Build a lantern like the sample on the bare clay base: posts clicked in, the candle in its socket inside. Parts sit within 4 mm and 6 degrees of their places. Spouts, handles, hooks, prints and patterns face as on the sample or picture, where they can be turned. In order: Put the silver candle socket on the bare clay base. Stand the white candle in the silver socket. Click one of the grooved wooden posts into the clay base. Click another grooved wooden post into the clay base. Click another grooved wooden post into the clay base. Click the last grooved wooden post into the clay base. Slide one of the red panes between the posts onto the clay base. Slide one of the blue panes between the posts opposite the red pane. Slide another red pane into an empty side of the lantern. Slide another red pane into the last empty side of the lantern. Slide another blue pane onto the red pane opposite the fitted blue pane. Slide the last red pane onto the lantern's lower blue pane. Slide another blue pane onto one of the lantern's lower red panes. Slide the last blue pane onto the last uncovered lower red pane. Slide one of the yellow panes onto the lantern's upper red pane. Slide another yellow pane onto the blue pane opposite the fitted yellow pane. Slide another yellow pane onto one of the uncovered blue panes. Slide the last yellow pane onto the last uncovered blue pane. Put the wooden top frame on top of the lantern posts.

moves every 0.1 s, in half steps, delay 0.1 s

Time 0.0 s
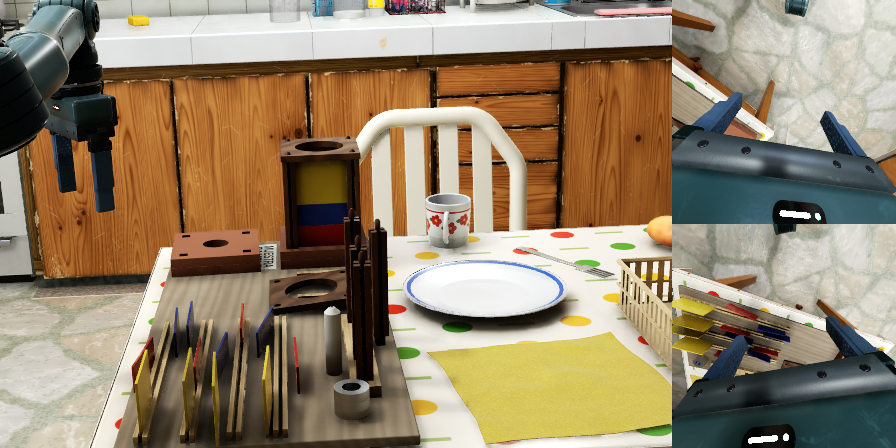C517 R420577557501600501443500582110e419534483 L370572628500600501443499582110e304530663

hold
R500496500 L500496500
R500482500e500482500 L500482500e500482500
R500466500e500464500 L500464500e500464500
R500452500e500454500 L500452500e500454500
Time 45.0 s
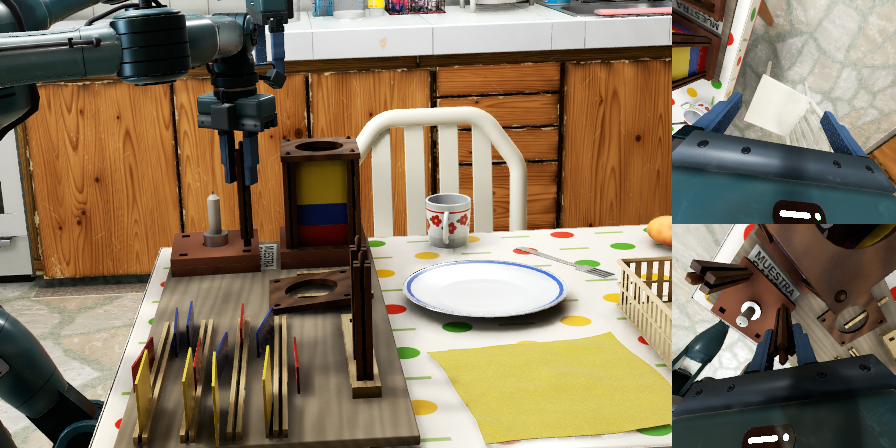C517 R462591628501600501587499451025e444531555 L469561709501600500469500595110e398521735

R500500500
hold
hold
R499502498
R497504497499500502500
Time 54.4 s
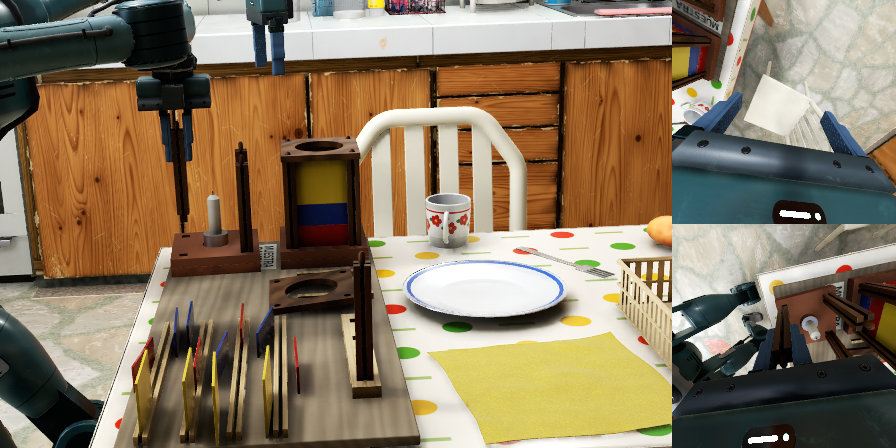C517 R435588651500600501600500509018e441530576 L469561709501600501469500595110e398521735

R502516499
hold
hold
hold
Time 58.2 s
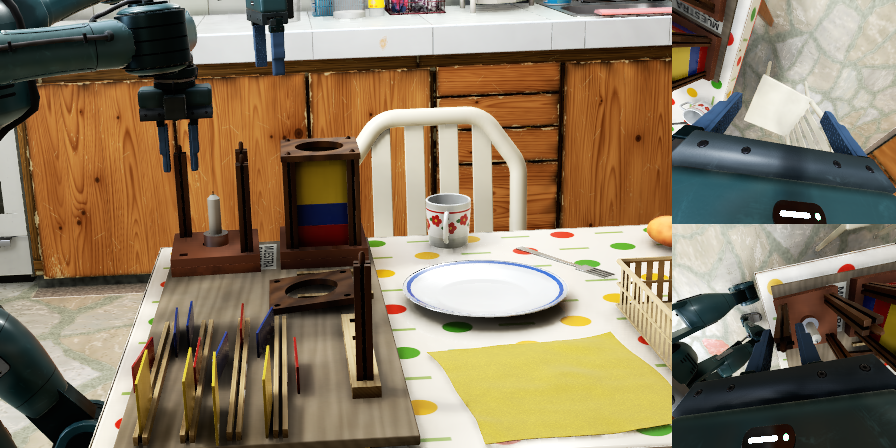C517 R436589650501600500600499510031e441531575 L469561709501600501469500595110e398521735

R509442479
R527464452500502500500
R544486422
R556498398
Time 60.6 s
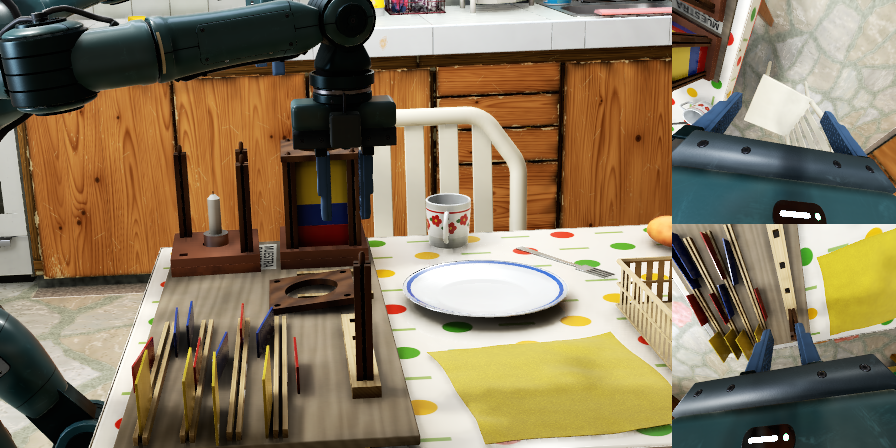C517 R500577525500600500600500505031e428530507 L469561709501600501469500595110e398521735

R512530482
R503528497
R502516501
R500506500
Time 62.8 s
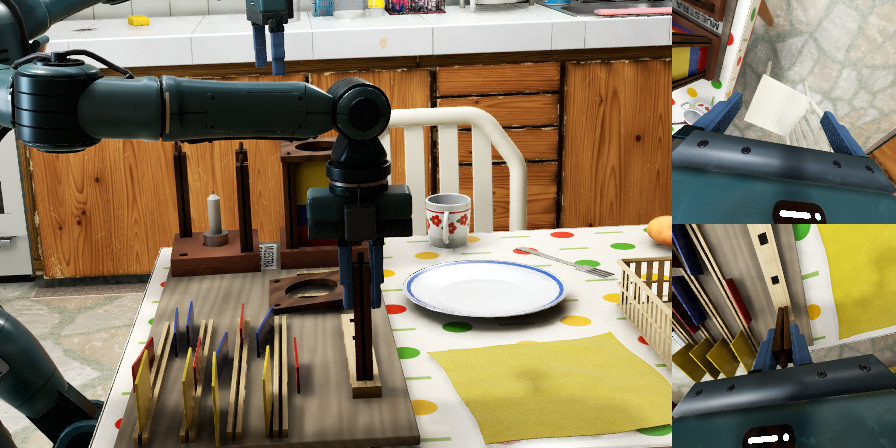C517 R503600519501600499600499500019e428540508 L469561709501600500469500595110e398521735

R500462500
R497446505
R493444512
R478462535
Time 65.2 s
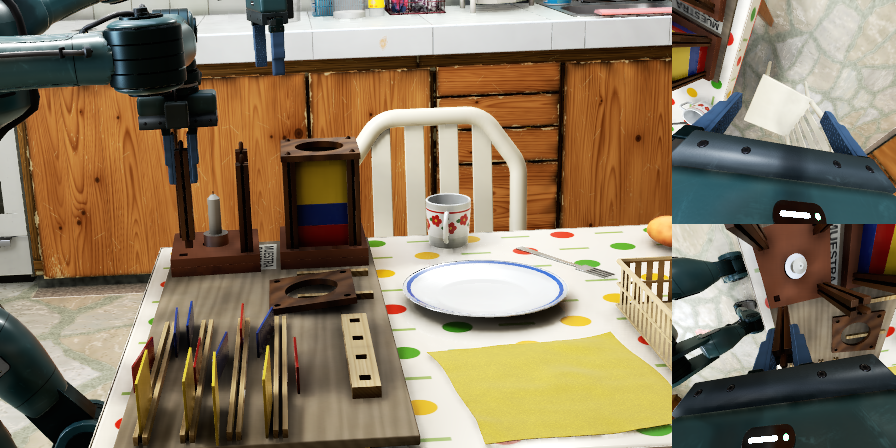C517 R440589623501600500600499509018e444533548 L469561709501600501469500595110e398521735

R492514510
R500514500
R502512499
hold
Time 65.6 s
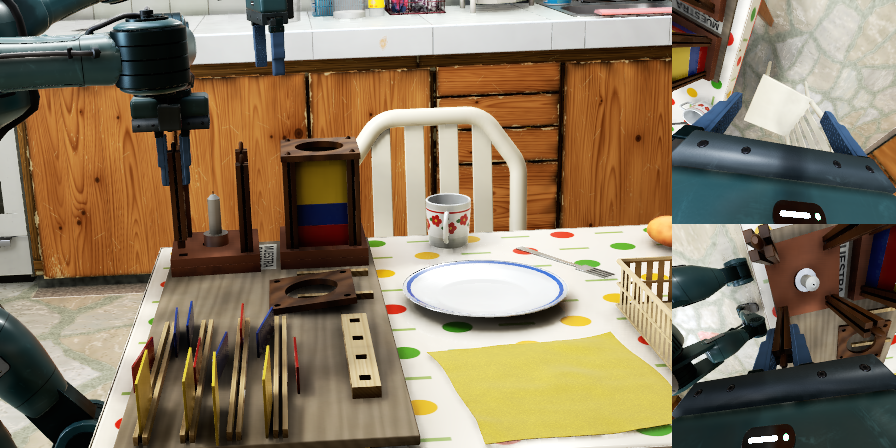C517 R437591627501600500600499509018e444534552 L469561709501600501469500595110e398521735

hold
hold
R501500498
R503502495
R503504495
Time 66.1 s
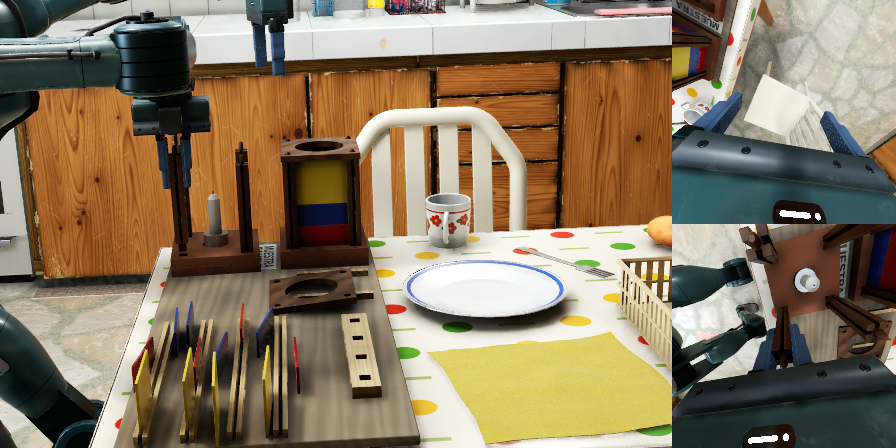C517 R438592627501600500600499509018e444534552 L469561709501600500469500595110e398521735

R501508496
R499510498
R500512500
R500512500
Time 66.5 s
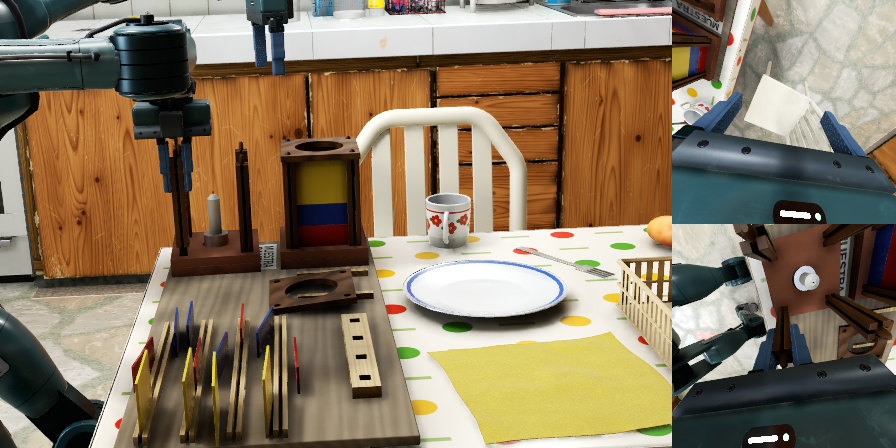C517 R438593626501600500600499509018e444535551 L469561709501600500469500595110e398521735

R501512502
R501512502
R500512500
R500510500
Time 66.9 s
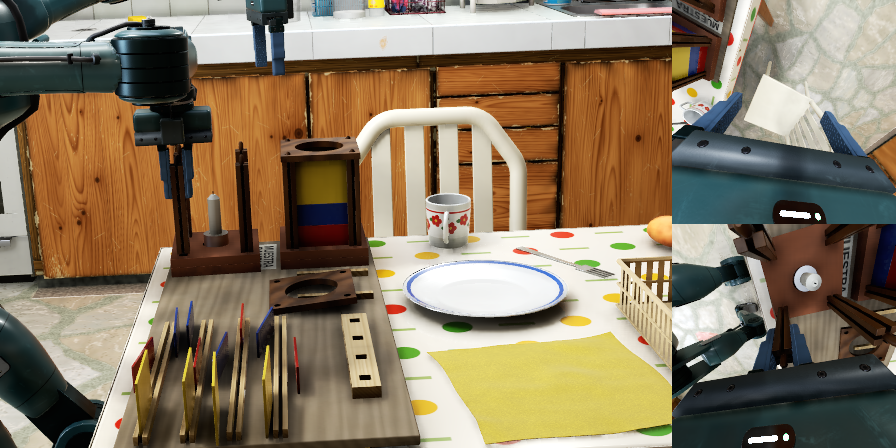C517 R438596626501600500600499509018e444537552 L469561709501600501469500595110e398521735

R500512500
R500518500
R500520500
R500526500
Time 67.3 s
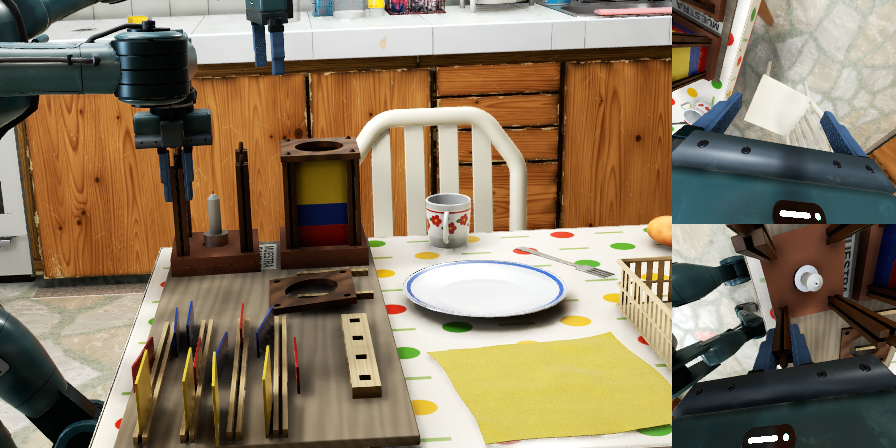C517 R438596626501600500600499509018e444537552 L469561708501600501469500595110e398521735

R502500501500500500500
R500500500
hold
hold
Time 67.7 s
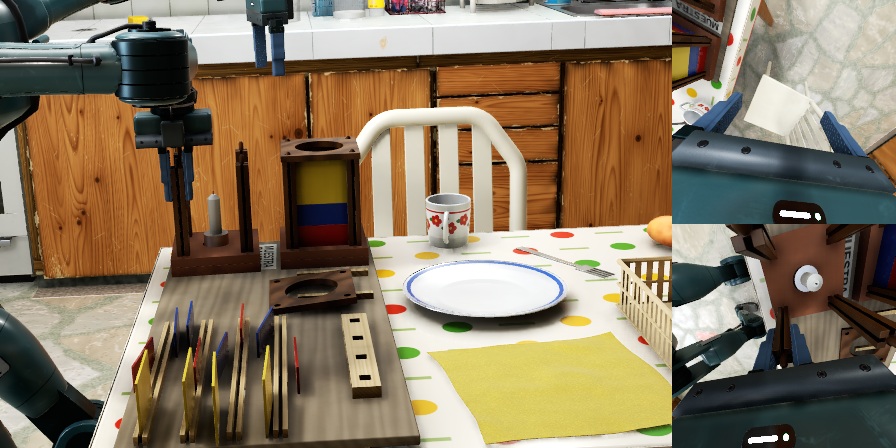C517 R438596626501600500600500509018e444537552 L469562709501600501469500595110e398521735

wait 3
R500498500
R500496500502500499500
hold
hold
R496500501
R492502500
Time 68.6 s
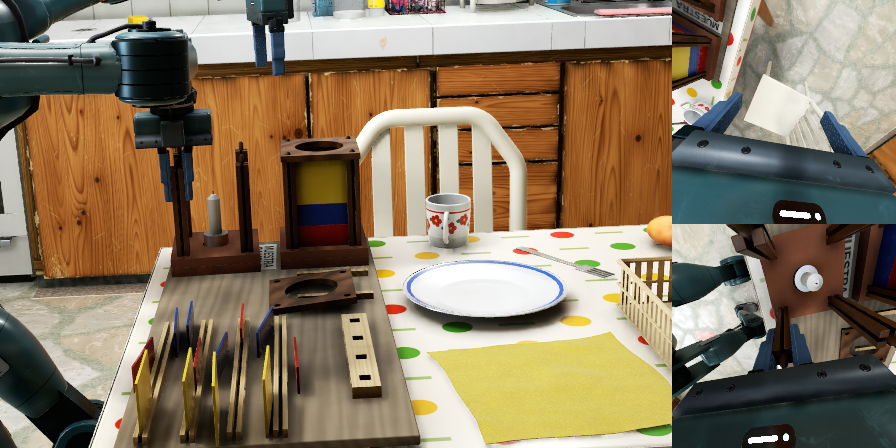C517 R438596626501600500600499510018e444537552 L469561709501600500469500595110e398521735

R488502501
hold
R492502500
hold
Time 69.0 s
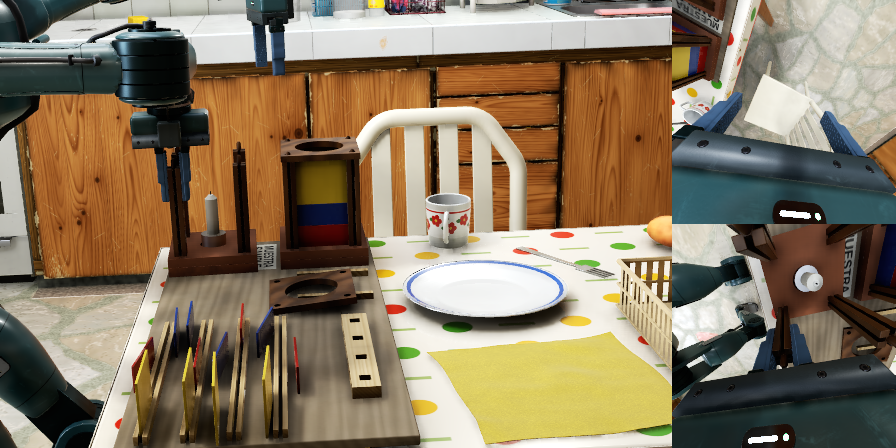C517 R437596626501600500600499509018e444537552 L469561709501600501469500595110e398521735

hold
R496502501
R496502501500498500513
R498502501
R502500499
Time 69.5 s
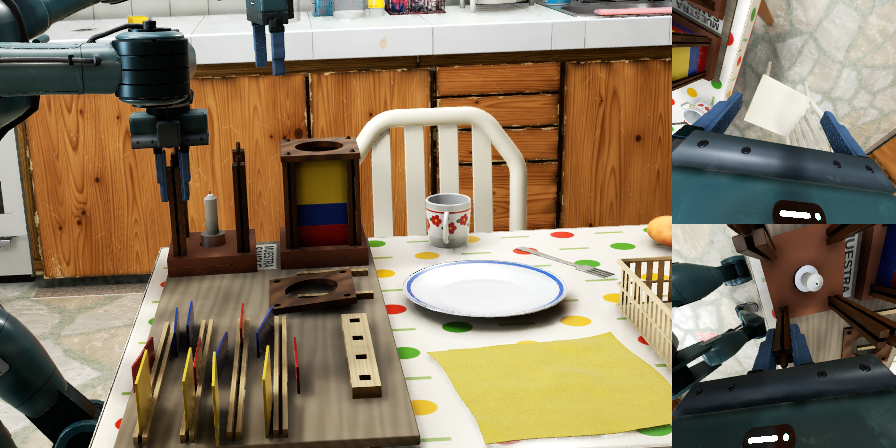C517 R437596626501600500600499509024e444537552 L469561709501600501469500595110e398521735

R502484499
R500466500
R501438498
R503420489
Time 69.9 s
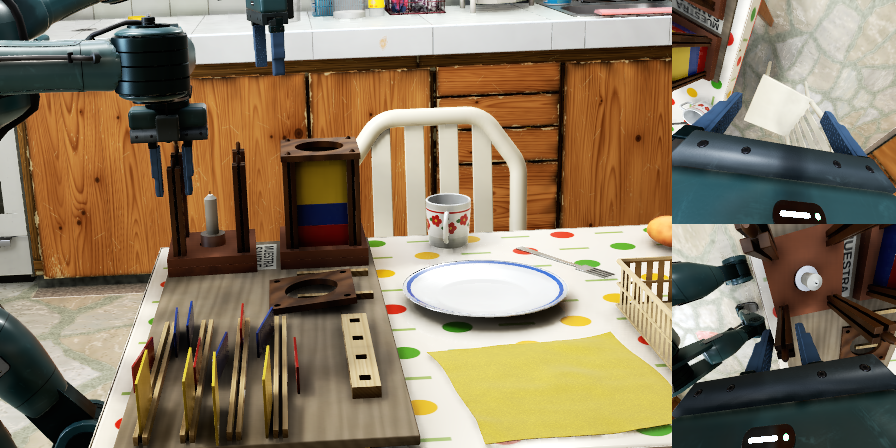C517 R437593626501600500600499510031e444535552 L469561709501600501469500595110e398521735

R505424465500502500500
R509446440500502500482
R516472413
R520492397
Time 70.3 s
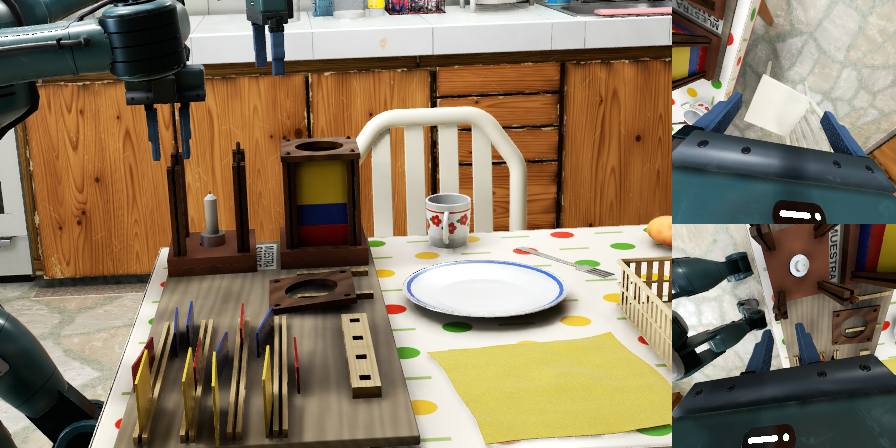C517 R438578619501600500600499509029e443528544 L469561709501600500469500595110e398521735

R525502390501502502500
R529510391
R534532394500502500500
R539554397
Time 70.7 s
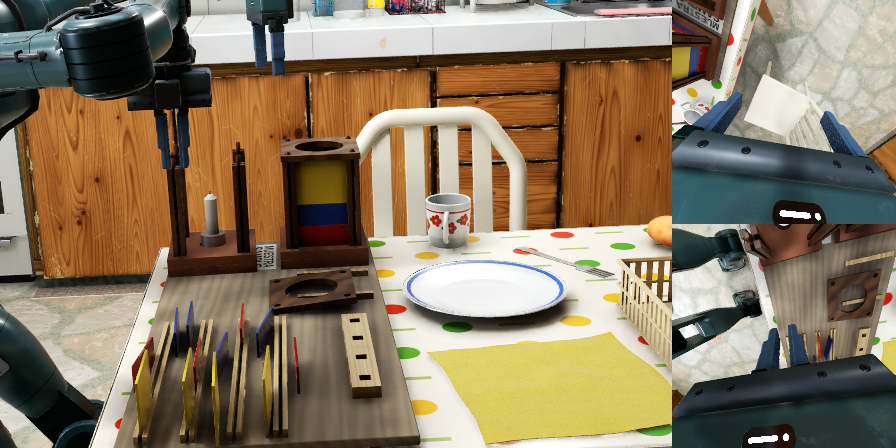C517 R443578596501600501600499508013e437530522 L469561709501600500469500595110e398521735

R546576399500502500500
R555590403
R563596411e458534451
R566592421498502501500e471528470
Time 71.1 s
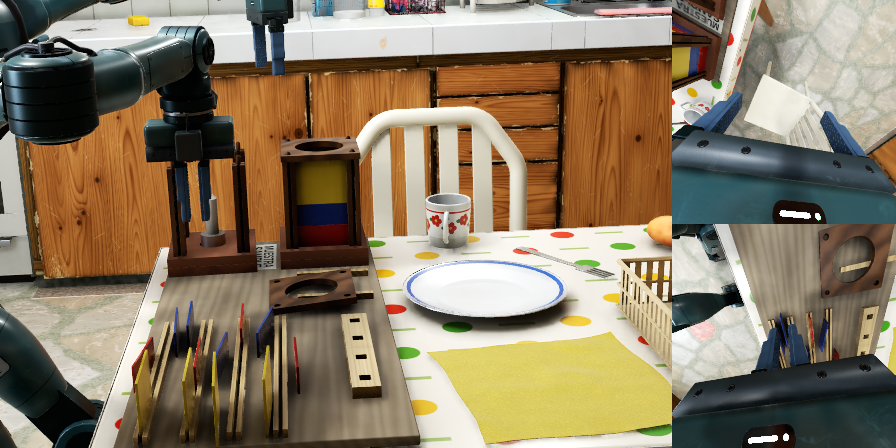C517 R453593575501600501600499507013e426538504 L469561709501600500469500595110e398521735

R557578441e486522487
R544562463
R527542485
R509526496
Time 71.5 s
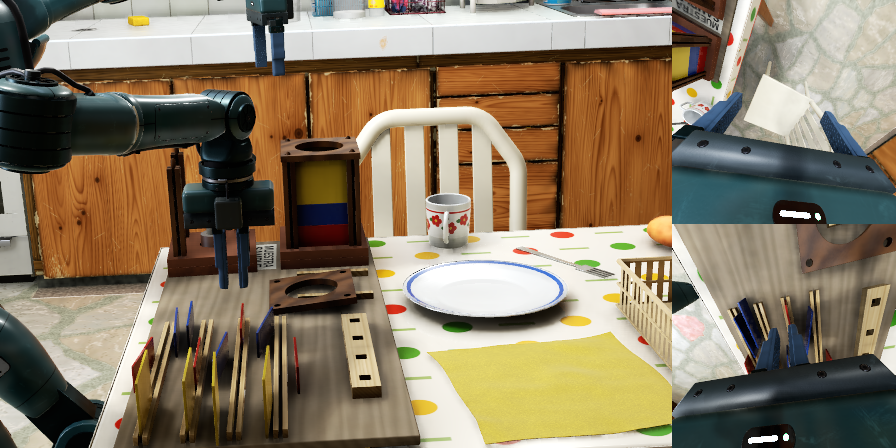C517 R464610561500600500600500506013e422543501 L469561709501600501469500595110e398521735

R500514500
hold
R501500502
hold
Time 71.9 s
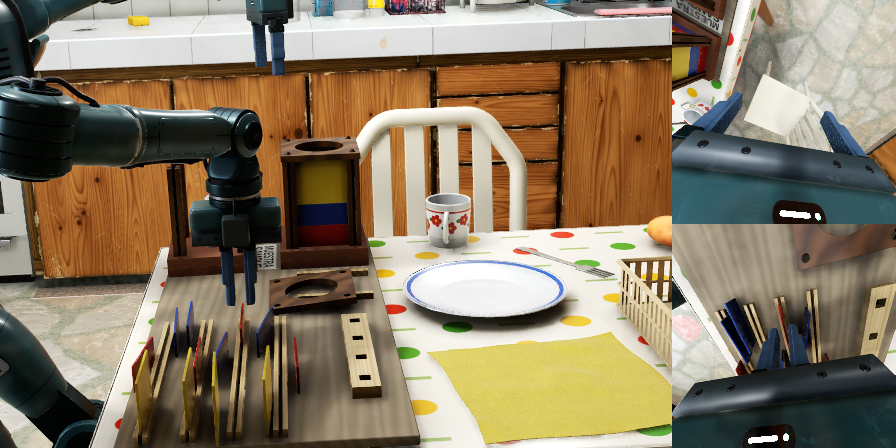C517 R466614561500600500600500506013e422545501 L469561709501600501469500595110e398521735

hold
R500500500
R500504500
R499516498
R499530498499502498500
R501530498
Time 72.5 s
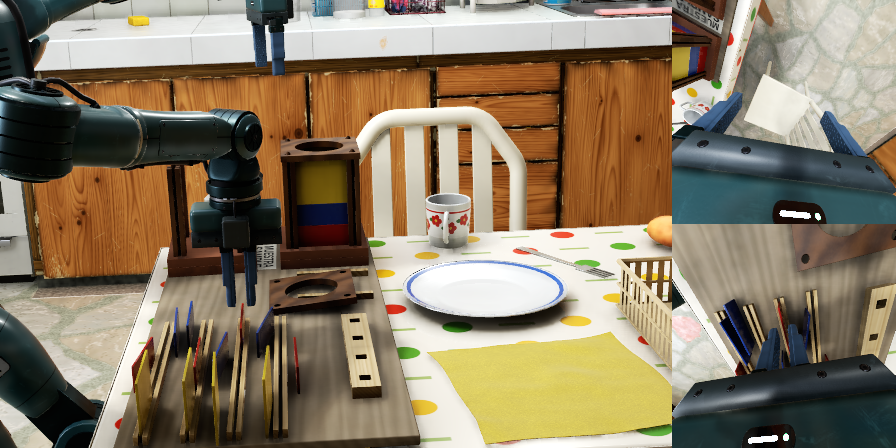C517 R466615561501600500600499506013e422545501 L469561709501600500469500595110e398521735

R500520500500500500487
R500508500
hold
hold
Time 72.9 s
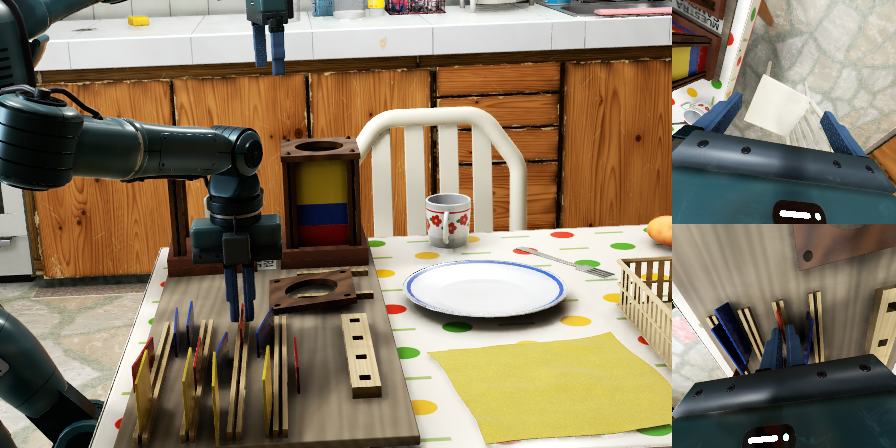C517 R466619561501600500600499505003e422547502 L469561709501600501469500595110e398521735

R500498500
R500488500
R500470500
R500444500
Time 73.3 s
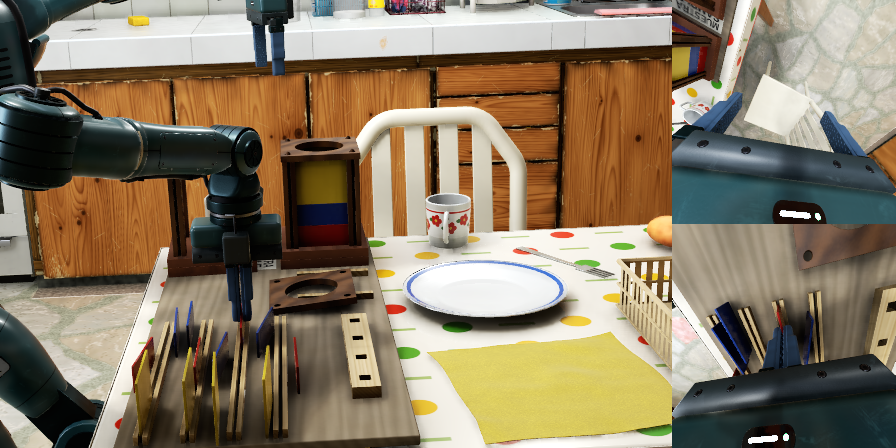C517 R466619560501600500600499506001e422547501 L469561709501600501469500595110e398521735

R501422502
R500408515
R498404532
R495402559
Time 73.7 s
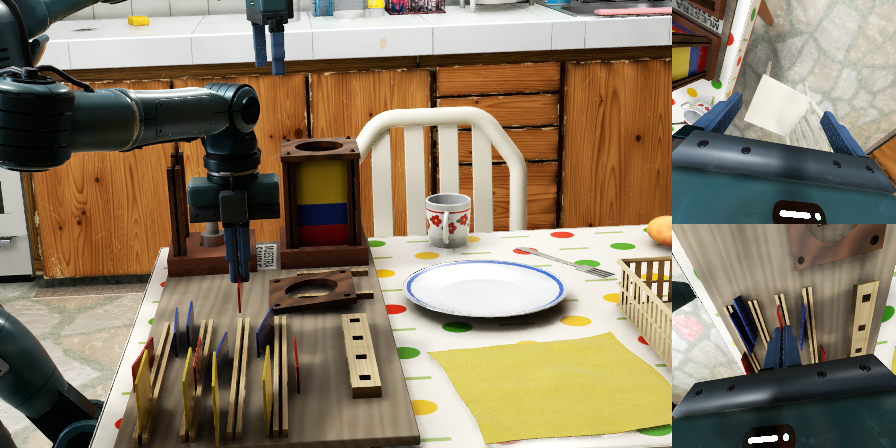C517 R466603562501600500600499505001e422541500 L469561709501600501469500595110e398521735

R493404583498500501500e545456552 Le500500500
R493406597e551452569
R494408601498498499500
R492426603
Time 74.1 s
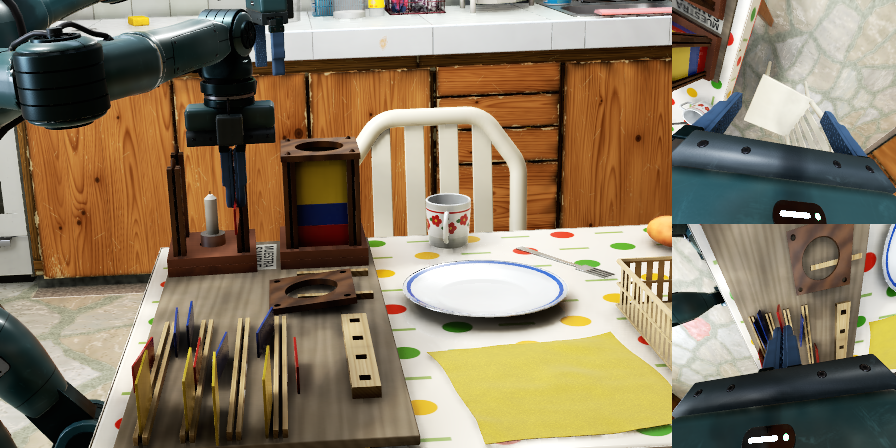C517 R464583578501600499600499505001e431532511 L469561709501600501469500595110e398520735

R490448604498498501500
R492472603
R492488603
R492498603498498501500
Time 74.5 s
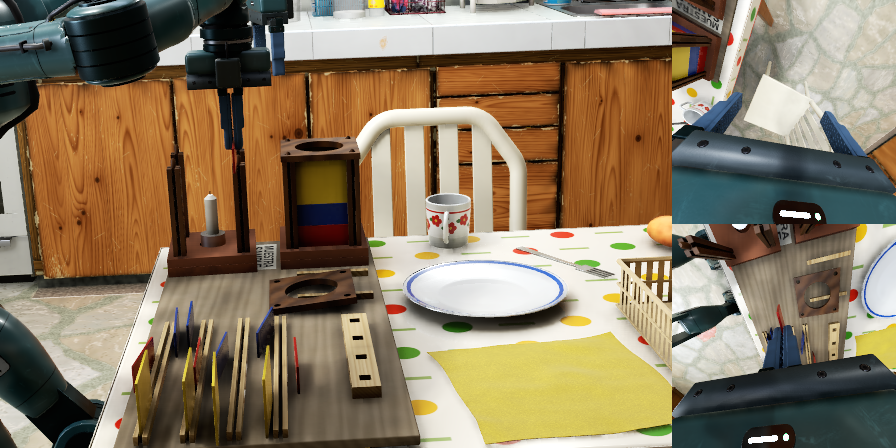C517 R463571600501600498600499507001e440526530 L469561709501600501469500595110e398520735

R492502603
R492502603
R492500603499498498500
R493500597
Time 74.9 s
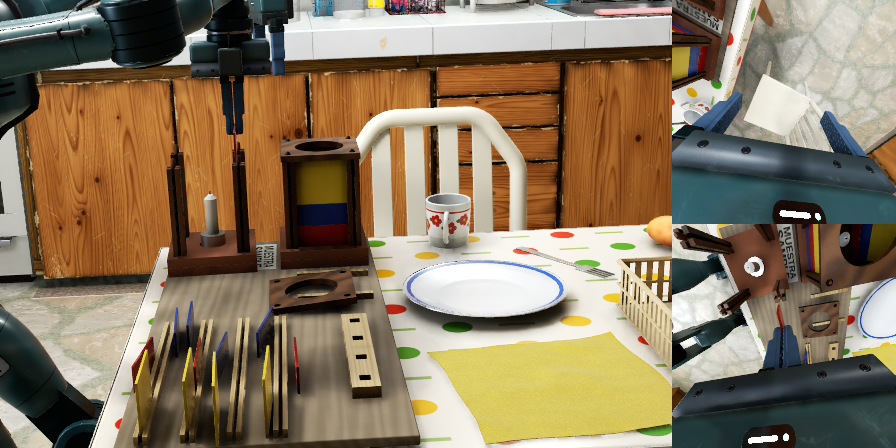C517 R461571622501600497600500508001e443525551 L469561709501600501469500595110e398520735

R494500588
R497500565499500498500
R497502542
R499508519
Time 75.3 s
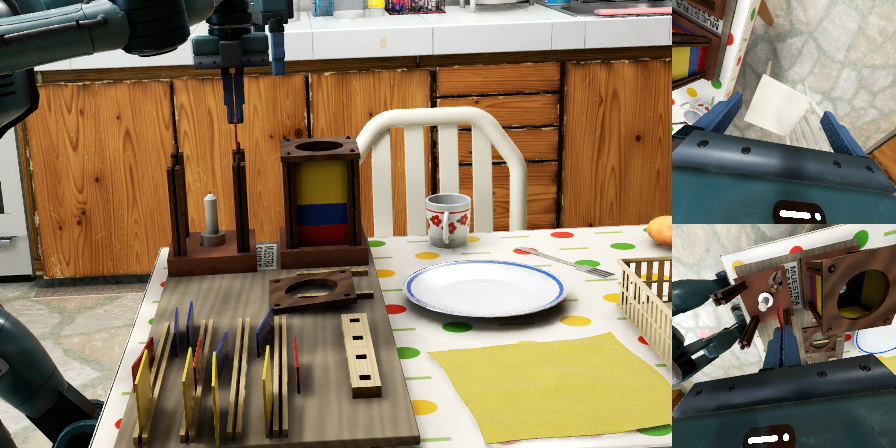C517 R459571640501600496600499508001e442524570 L469561709501600501469500595110e398520735

R502516506
R500516500
R500510500
hold
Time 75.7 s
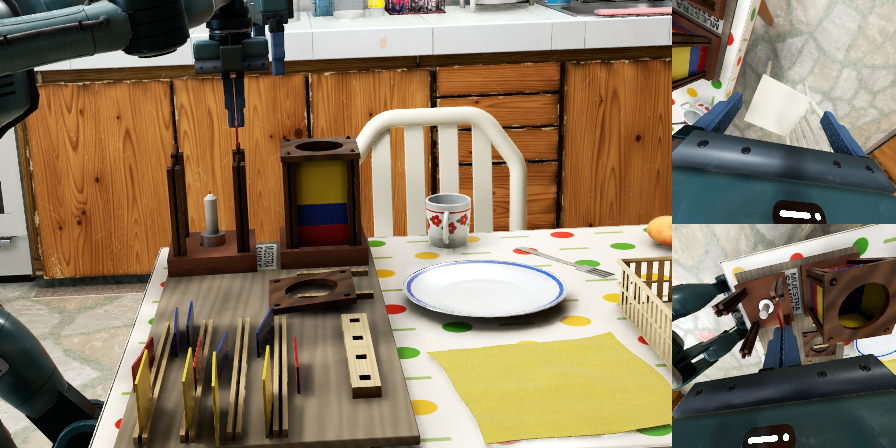C517 R459573643502600496600499508001e441525572 L469561709501600501469500595110e398520735

hold
hold
R500502500
R498506499499500502500
R498508499
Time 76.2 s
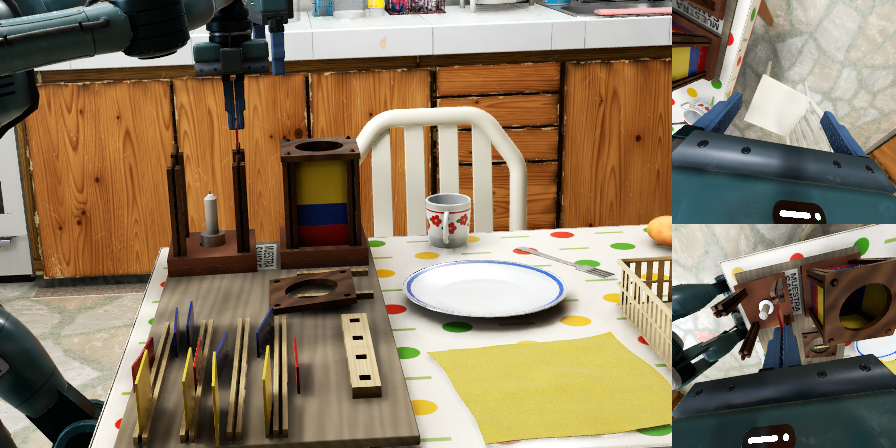C517 R459574643502600496600499508001e441525572 L469561709501600501469500595110e398520735

R500510500
R500510500
R500508500
R500508500
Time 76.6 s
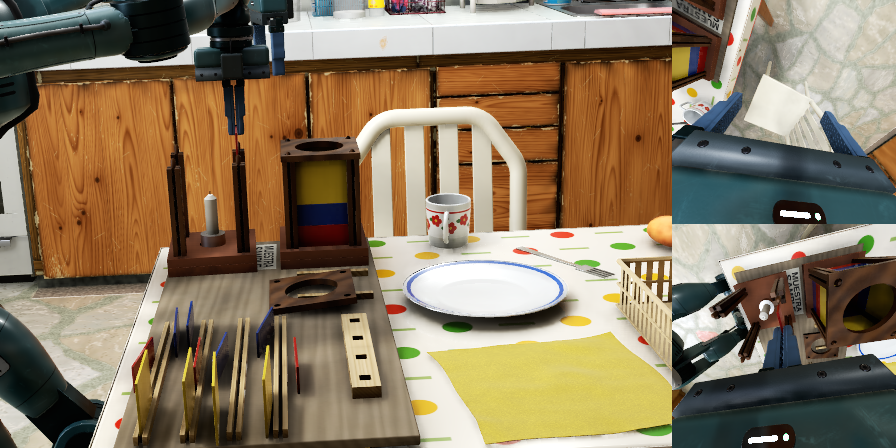C517 R459576642501600495600500508001e441526572 L469561709501600500469500595110e398520735

R500510500
R500510500
R500508500
R500506500
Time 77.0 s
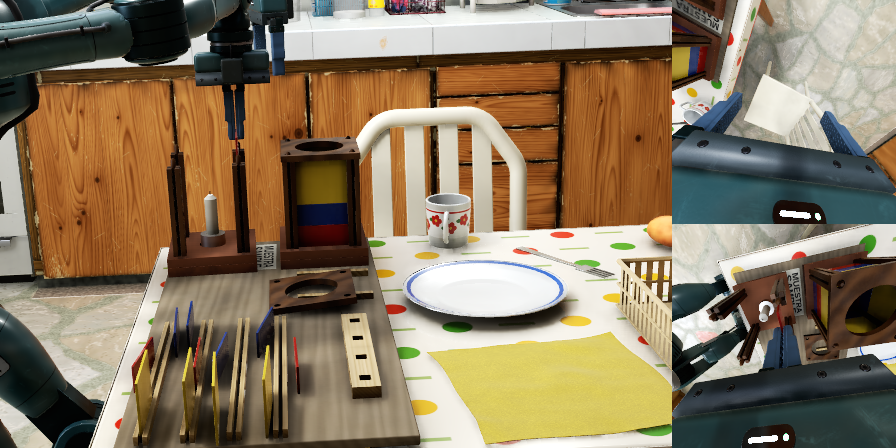C517 R459578643501600495600500508001e441527572 L469561709501600501469500595110e398520735

R501504502
R501504502504500499500
R500504500506500500500
R499506498506500500500
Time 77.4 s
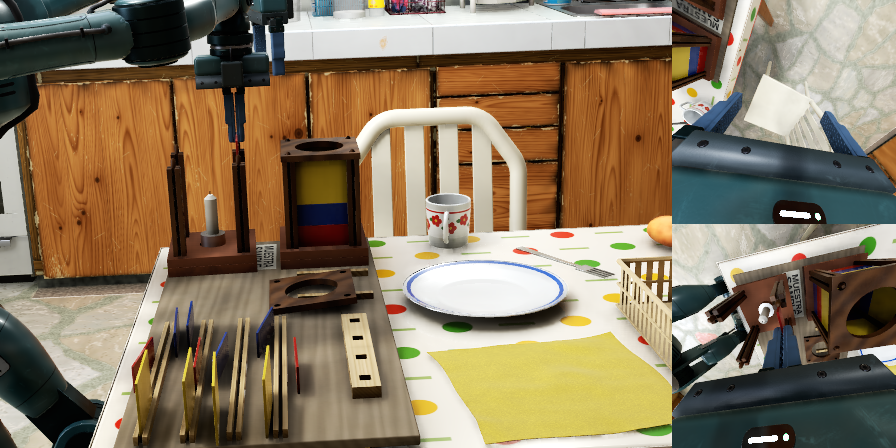C517 R459579643501600497600499509001e442528572 L469561709501600500469500595110e398520735

R499506498506500500500
R499506498
hold
hold
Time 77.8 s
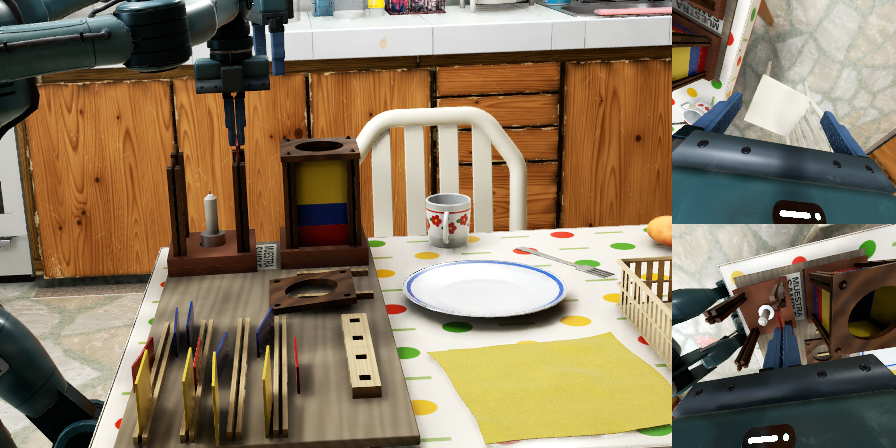C517 R459580642501600500600499508001e442529569 L469561709501600501469500595110e398520735

hold
R500514500501500502500
R500532500
R500554500
R500568500
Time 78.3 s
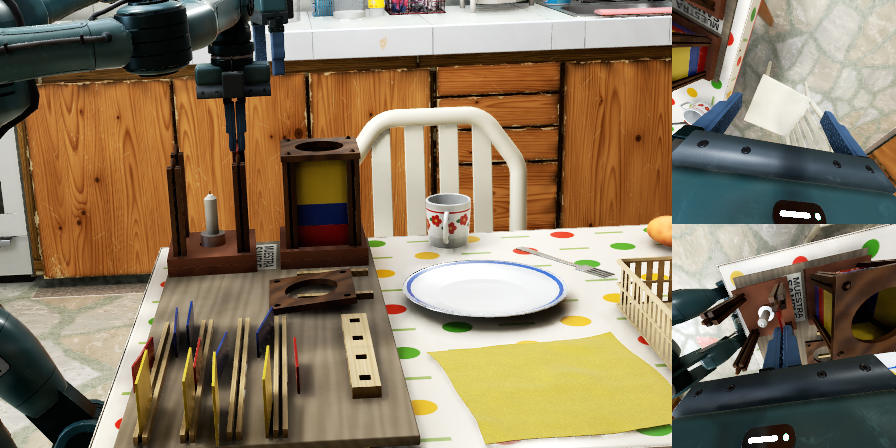C517 R459583642500600500600500508001e442531569 L469561709501600501469500595110e398520735

R498574501
R498574501
R498574501
R498572501
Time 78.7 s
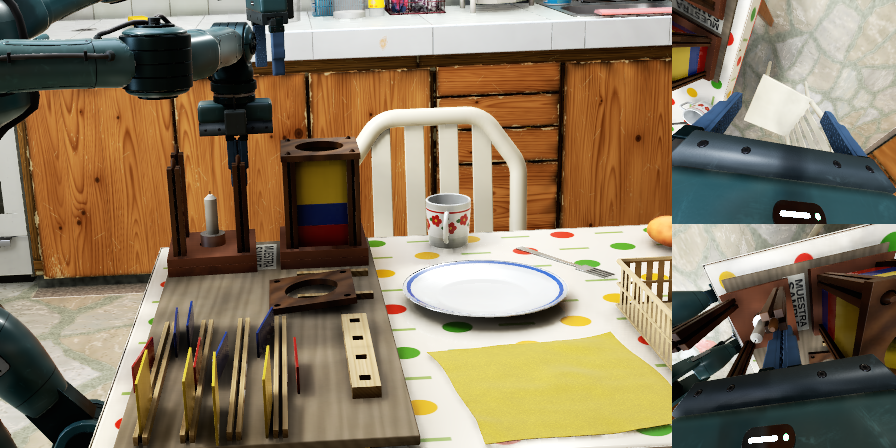C517 R459598642500600500600500508001e443539569 L469561709501600501469500595110e398520735

R498560501
R498544501
R498524501
R498510501
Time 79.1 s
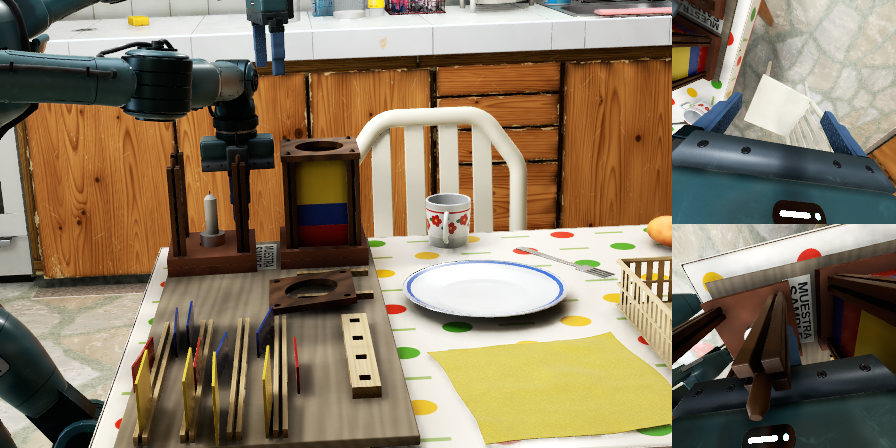C517 R459611642500600500600500508001e442545570 L469561709501600501469500595110e398520735

hold
hold
hold
R500500500500500500512
hold
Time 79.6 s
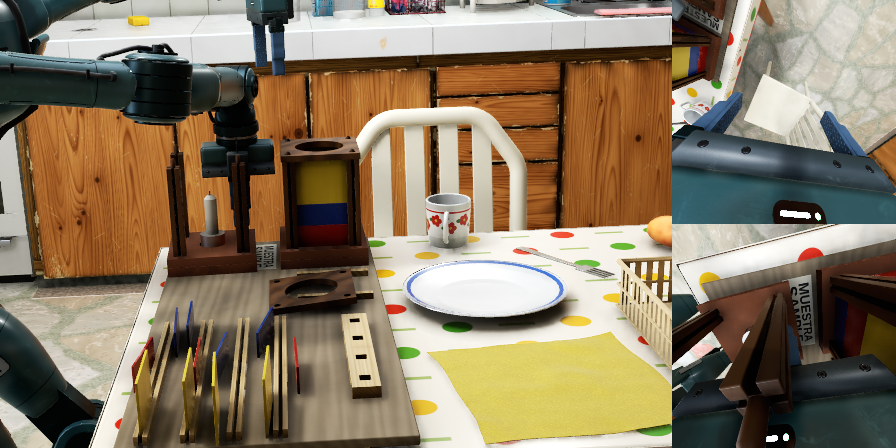C517 R459612642500600500600500508001e442546570 L469561709501600501469500595110e398520735

hold
hold
R500488500
R500472500
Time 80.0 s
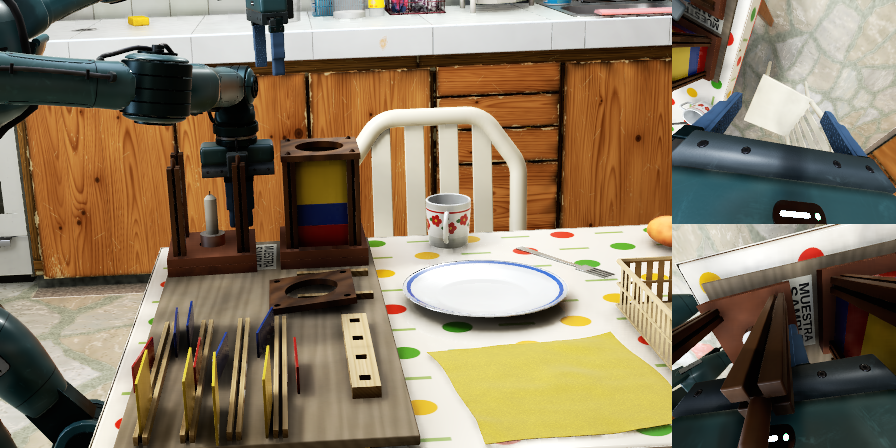C517 R459612642500600500600500508013e442546570 L469561709501600501469500595110e398520735

R502446499
R502416499
R497394495
R488388487
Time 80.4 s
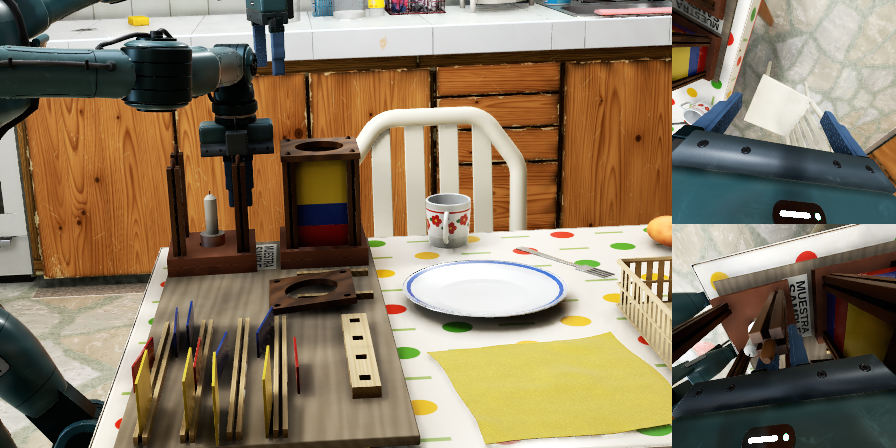C517 R459601642501600500600499508013e442540569 L469561709501600500469500595110e398520735

R477400467501502502500
R461420440501506502500
R456448412500508500500
R462476394498508501500
